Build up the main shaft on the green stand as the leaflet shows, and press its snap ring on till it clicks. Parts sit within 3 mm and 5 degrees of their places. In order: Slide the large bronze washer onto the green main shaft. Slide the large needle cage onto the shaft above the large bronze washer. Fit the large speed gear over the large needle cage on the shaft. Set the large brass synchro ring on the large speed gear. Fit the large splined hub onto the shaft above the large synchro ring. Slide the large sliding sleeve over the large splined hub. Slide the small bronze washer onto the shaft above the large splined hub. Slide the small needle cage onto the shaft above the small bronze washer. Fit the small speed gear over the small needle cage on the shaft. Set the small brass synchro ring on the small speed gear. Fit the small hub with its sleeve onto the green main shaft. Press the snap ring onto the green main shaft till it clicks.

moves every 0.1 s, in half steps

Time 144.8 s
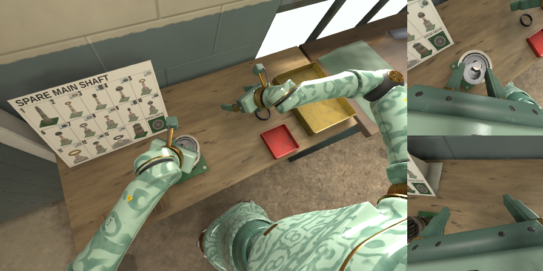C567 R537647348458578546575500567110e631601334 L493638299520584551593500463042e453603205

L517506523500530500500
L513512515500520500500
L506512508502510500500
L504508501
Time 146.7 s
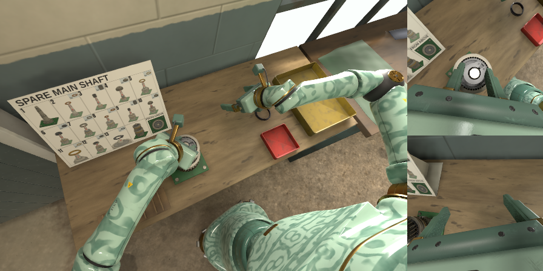C567 R537647348458578546575500567110e631601334 L496644302528584547586500448042e454608209

L502510500
L502510499
L500510498
L500510500
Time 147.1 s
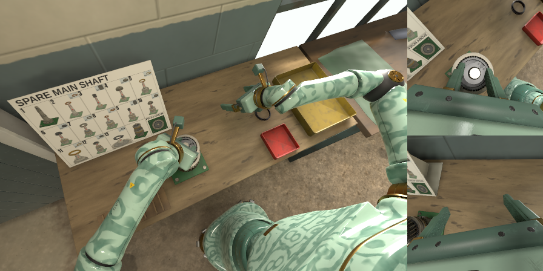C567 R537647348458578546575500567110e631601334 L496647302528584547586500448042e454610209

L500508500
L500510498
L500514498
L500516498
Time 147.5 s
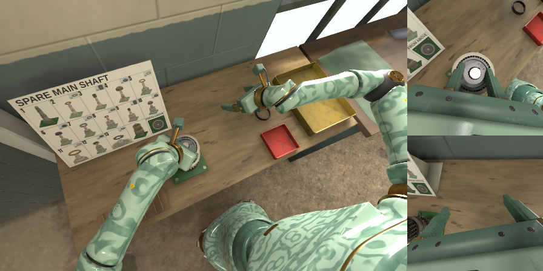C567 R537647348458578546575500567110e631601334 L496647302528583548586501449042e454610208

hold
hold
L500520498
L500522498
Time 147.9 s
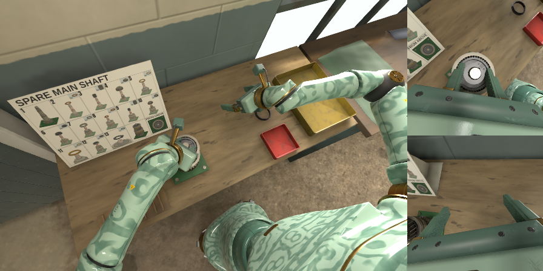C567 R537647348458578546575500567110e631601334 L496648302528583548586501449042e454611208

L500522498
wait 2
L500512500
L500506500
L500500500
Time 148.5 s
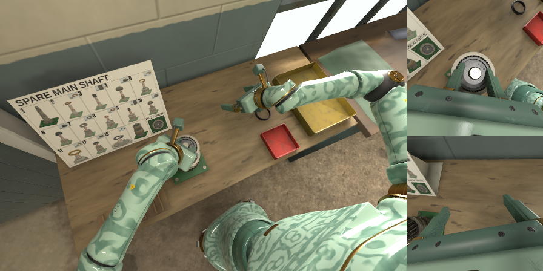C567 R537647348458578546575500567110e631601334 L496648302528583548586501448042e454611208

L500496498
R502498500 L500494498
hold
hold
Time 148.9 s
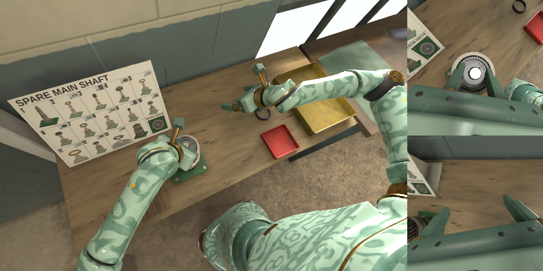C567 R537647348458578546575500567110e631601334 L496648302528584547586500448042e454611209

hold
L500498498
hold
R500500498
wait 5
L500498498500500500510
hold
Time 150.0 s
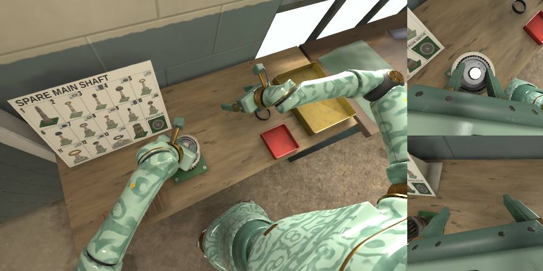C567 R537647348458578546575500567110e631601334 L496648302528584547586500448051e454610209

hold
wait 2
L500500500500500500492
hold
hold
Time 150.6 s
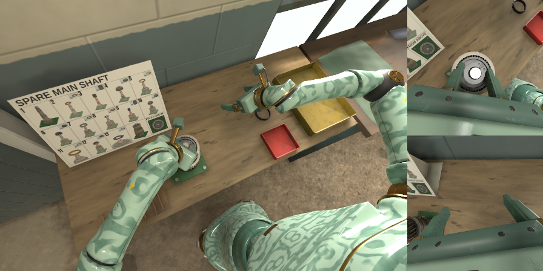C567 R537647348458578546575500567110e631601334 L496648302528584547586500448044e454611209

hold
L502494499
L500484498500500500516
L499476496
L496474491500500500540
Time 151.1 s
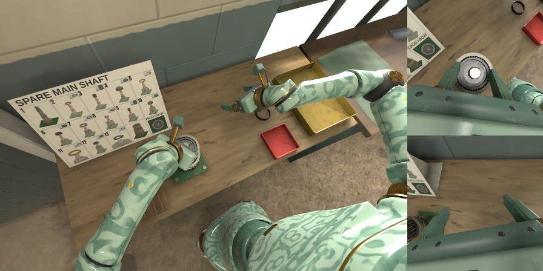C567 R537647348458578546575500567110e631601334 L495645302528584547586500448060e454609209

L489472479500498500540
L479470468500492500525
L473472457500484500500
L468480451502476500500
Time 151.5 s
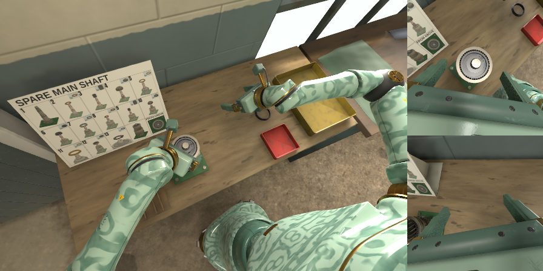C567 R537647348458578546574500567110e631601334 L492640296525584549589500454110e452606202

L463486448502470499500
L458488445502466499500
L451492445502466499500
L445494446504468499500
